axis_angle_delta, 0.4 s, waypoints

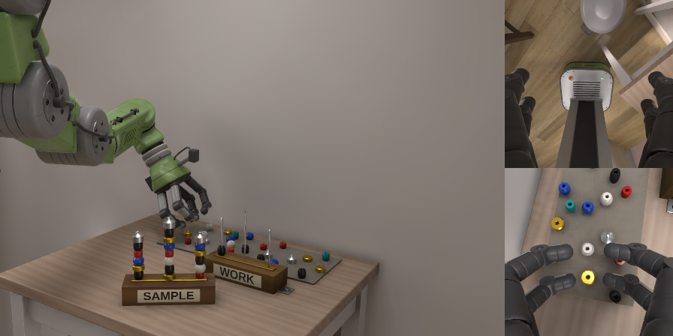R 489 -474 859, -28 -48 -83, -87 50 1, 29, tips 18 -23 130, 18 23 131, -18 23 130, -18 -23 130. L 459 -10 987, 0 0 -100, 0 -100 0, 126, tips 18 74 147, 18 -74 147, -18 -74 147, -18 74 147. Base. Camera -658 -377 1253, 96 -18 -23, -18 -98 3

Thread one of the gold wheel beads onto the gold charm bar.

right position: 0.1 -0.1 -2.0; rotation: 0.17 -0.98 0.06 0.1; gripper: 3.0; thumb: 0.0 0.2 0.0; index: 0.0 -0.1 0.0; middle: 0.0 -0.1 0.0; ring: 0.0 0.1 0.0
left position: 0.0 0.0 0.0
base: 0.0 0.0 0.0
